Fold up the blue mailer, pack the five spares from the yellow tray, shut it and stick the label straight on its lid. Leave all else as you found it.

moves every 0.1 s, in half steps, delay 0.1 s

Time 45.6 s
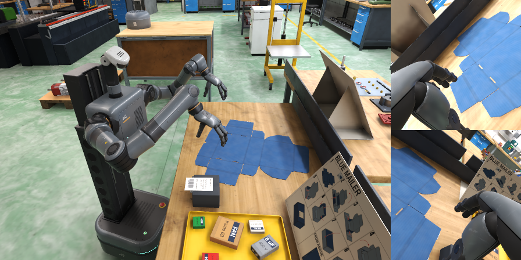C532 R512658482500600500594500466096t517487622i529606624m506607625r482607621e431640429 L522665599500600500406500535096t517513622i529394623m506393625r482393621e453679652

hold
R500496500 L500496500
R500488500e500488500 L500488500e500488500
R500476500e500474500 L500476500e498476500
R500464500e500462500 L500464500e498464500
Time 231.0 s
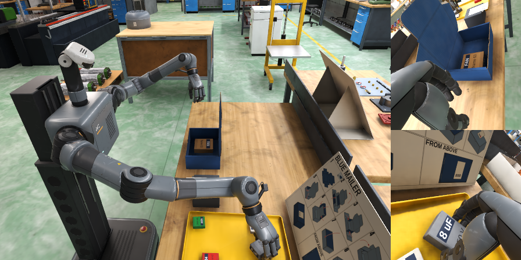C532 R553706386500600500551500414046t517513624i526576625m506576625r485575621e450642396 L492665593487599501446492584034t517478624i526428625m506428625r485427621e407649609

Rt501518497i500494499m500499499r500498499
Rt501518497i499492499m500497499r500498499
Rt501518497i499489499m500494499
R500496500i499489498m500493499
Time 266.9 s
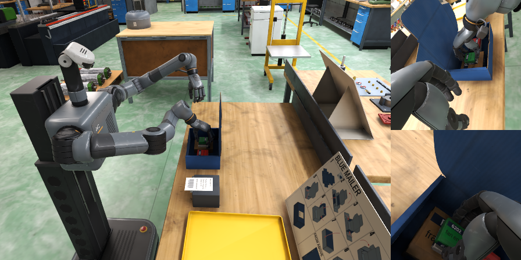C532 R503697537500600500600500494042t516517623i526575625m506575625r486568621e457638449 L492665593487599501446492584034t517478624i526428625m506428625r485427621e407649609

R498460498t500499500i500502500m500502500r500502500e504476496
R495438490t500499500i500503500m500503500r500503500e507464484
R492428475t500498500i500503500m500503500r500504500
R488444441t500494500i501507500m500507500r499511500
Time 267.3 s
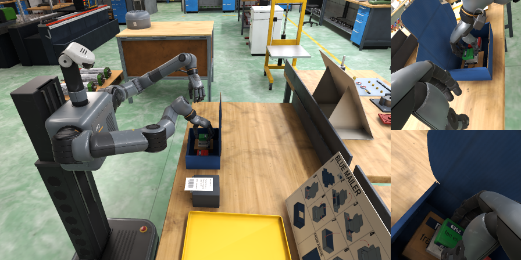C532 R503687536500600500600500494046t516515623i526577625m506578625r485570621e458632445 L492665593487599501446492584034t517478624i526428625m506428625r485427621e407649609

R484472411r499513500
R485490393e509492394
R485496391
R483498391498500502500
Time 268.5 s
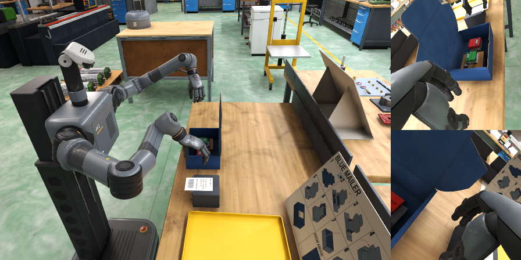C532 R493680470501600501600499494058t517509623i527584625m506584625r484584621e440627380 L492665593487599501446492584034t517478624i526428625m506428625r485427621e406648609

R501486392508504499500
R505482390508504499500
R509480390510504497500
R511478391512506497500
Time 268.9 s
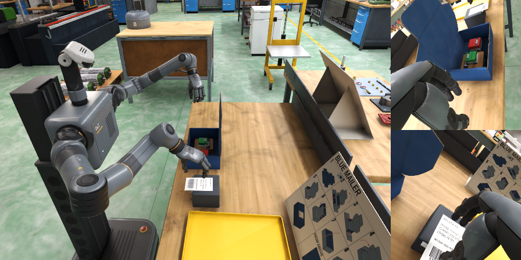C532 R494677447502600507600498491058t517509623i527584625m506584625r484584621e419622365 L492665593487599501446492584034t517478624i526428625m506428625r485427621e406649609

R511476393512506497500
R511478393510506497500
R511478393510506497500
R511478396512506497500
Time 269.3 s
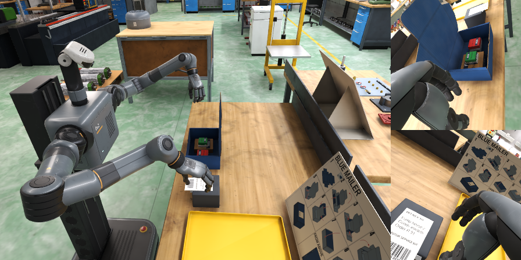C532 R497672424505599516599497487058t517509623i527584625m506584625r484584621e399614359 L492665593487599501446492584034t517478624i526428625m506428625r485427621e406649609

R510480404510506497500
R509484424508504497500
R506490446506504496500
R504494472
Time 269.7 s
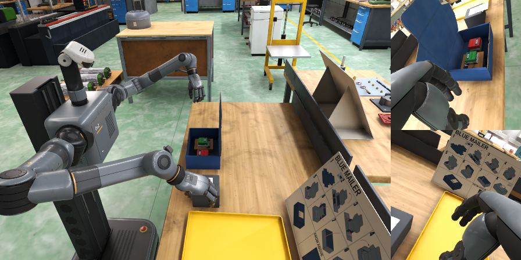C532 R499668406509597523598495483058t517509623i527584625m506584625r484584621e388609360 L492665593487599501446492584034t517478624i526428625m506428625r485427621e406649609

hold
hold
hold
B496500500
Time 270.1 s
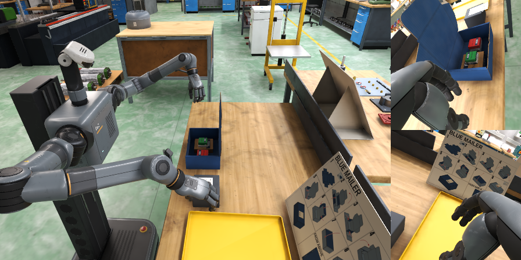C532 R499667404509597524598495482058t517509623i527584625m506584625r484584621e388609360 L492665593487599501446492584034t517478624i526428625m506428625r485427621e406649609

B485500500
B470500500
B456500500
B447500501
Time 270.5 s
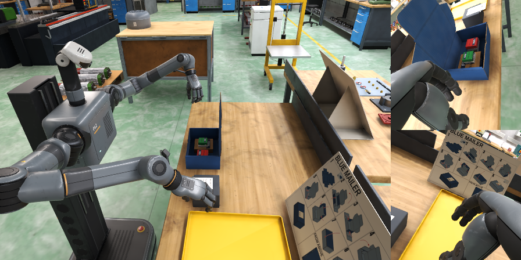C532 R492668405509597523598496483058t517509623i527584625m506584625r484584621e377609360 L484665593486599501446492584034t517478624i526428625m506428625r485427621e395649610

B444500501
B447500501
B455500500
B468500500
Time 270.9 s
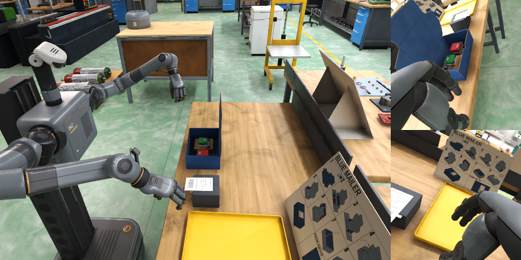C532 R468667407509597523598495483058t517509623i527584625m506584625r484584621e355609362 L460664595487599501446492584034t517478624i526428625m506428625r485427621e373649611

B484500500
hold
hold
hold
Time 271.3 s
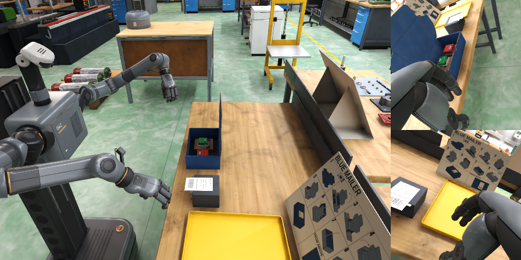C532 R462667407509597523598495483058t517509623i527584625m506584625r484584621e351609362 L454665595487599501446492584034t517478624i526428625m506428625r485427621e369649611

hold
hold
hold
R502502500
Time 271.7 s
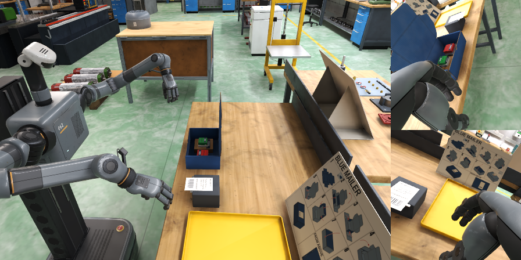C532 R462667407509597523598495483058t517509623i527584625m506584625r484584621e351609362 L454665595487599501446492584034t517478624i526428625m506428625r485427621e369649611

hold
hold
R509498513504502498500t500502500i500499500m500499500r500499500 L512498501496494500500
R524496530510504497500t500507500i499493500m500493500r501493500 L528498502492486501500
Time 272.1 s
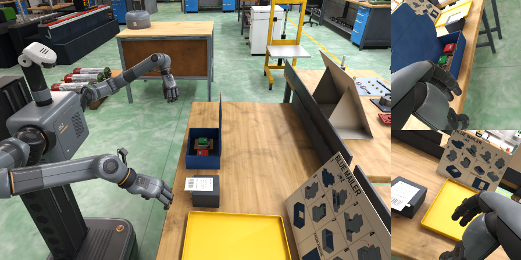C532 R462667407509597524598495482058t517509623i527584625m506584625r484584621e352610362 L454665595487599501445492583034t517478624i526428625m506428625r485427621e369649611

R543498547514506495500t500512500i499488500m500488500r501489500 L548500503488478503500
R556498558518508495500t500505500i500498500m500499500r500495500 L560500504484474503500
R562496568522510493500t499500500i500499500m500499500r500499500 L564500504482470503500
R563492572523512491500t500503500i500497500m500496500r500497500 L564498504482468503500
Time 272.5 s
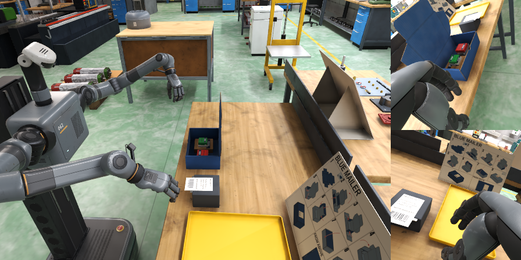C532 R472667418514593534597494477043t517518624i526576625m506577625r485576621e364616362 L465664595485598488432499574034t517478624i526428625m506428625r485427621e377648609

R561494574523512491500t500503500m500494500 L564498504482468503500
R563494572525512492500t500504500 L564498504482468503500
R563496572525510492500t500504499i500497499m500498499 L564500502482470503500
R565496575523510491500t500510498i500494499m500497499e570542529 L564500502482470501500
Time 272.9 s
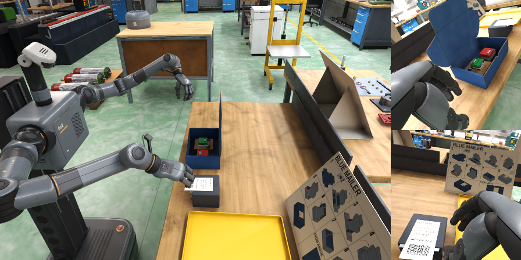C532 R486665434522585548594494468036t517520624i526572625m506572625r485572621e380626366 L479664596487595472417505556034t517478624i526428625m506428625r485427621e386649605

R565496575523512491500t500501500i500499500m500499500 L564500502482468501500
R565494573525512490500i500502501m500501501 L564500504482468503500
R566500567527512490500m500502500 L564500504482468503500
R570502559529514490500m500501500 L564500502482468503500
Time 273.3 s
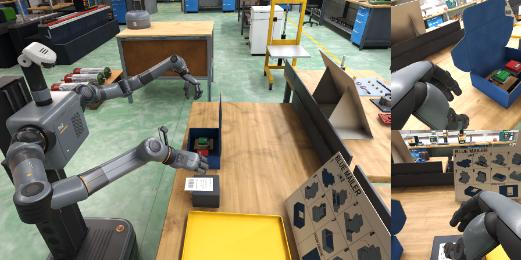C532 R500663451531573560591495459032t517523623i526571625m506571625r485572621e394637375 L493664596493590457406509534034t517478624i526428625m506428625r485427621e394649601

R569504547529514490500 L562498502482468503500
R564506536527514490500e537550549 L562498502482468503500
R550506525523512491500 L558500500482468503500
R537504517516508493500 L554500496482468501500
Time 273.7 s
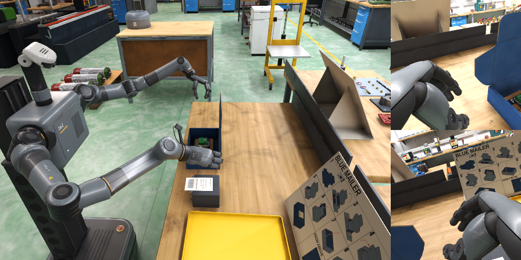C532 R515664461541558570587499450033t517522623i526572625m506572625r485572621e402647385 L507663596502583444401510510034t517478624i526428625m506428625r485427621e401647595

R518502507508504497500 L547502489482468501500
R504500500 L541502483482468503500
L536502478482468503500
L534502476482470503500
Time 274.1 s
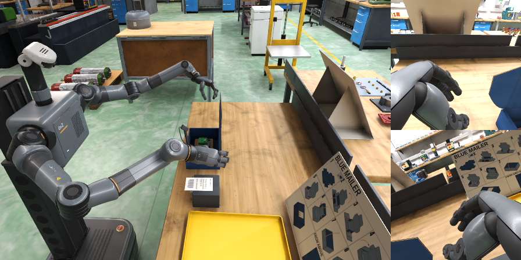C532 R518664463544553572585500448033t517522623i526572625m506572625r485572621e404649387 L517663593515575435401507485034t517478624i526428625m506428625r485427621e403651593

L532504476482470503500
L532502478484472503500
R500500500 L523504482486476501500
L517502487490482501500
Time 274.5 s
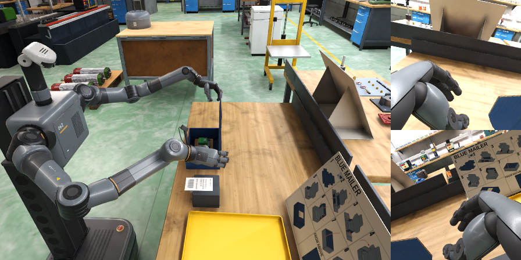C532 R518664463544553572585500448033t517522623i526572625m506572625r485572621e403649387 L525664587528567431407502464034t517478624i526428625m506428625r485427621e403655592

L509500493
hold
hold
hold
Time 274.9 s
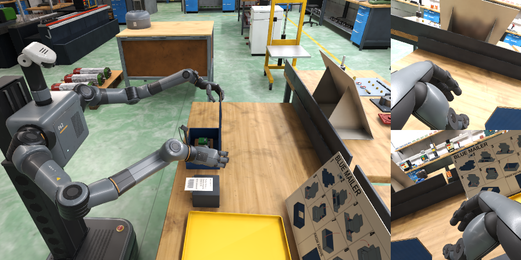C532 R518664463544553572585500448033t517522623i526572625m506572625r485572621e404649387 L526664586531564430409500459034t517478624i526428625m506428625r485427621e403655591

R501498512 L499500490e494500506
R502498524 L498500476
R504500534 L498500466500498500500
R503500538 L499500462
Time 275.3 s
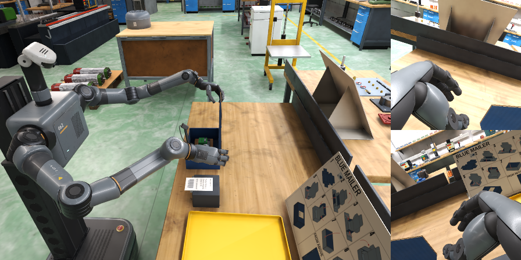C532 R519664467544553572585500448033t517522623i526572625m506572625r485572621e405650390 L526664582532564430409500459034t517478624i526428625m506428625r485427621e401656592

R503500538 L499500460
R504500536 L497500462
R502500536e514500523 L496502464
R502500534e513498521 L498500466
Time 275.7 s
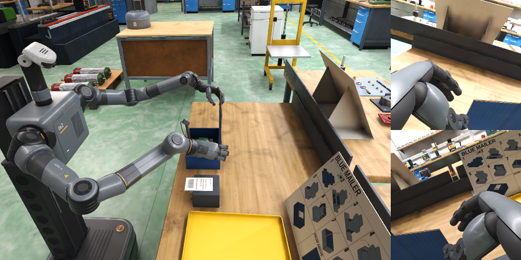C532 R520664475544553572585500448033t517522623i526572625m506572625r485572621e409651395 L525664573532564431409500458034t517478624i526428625m506428625r485427621e400659592

R502500532e511502521 L500500468
R502500526e507504516 L500500474
R501498514e503502508 L499500486
Re502500502
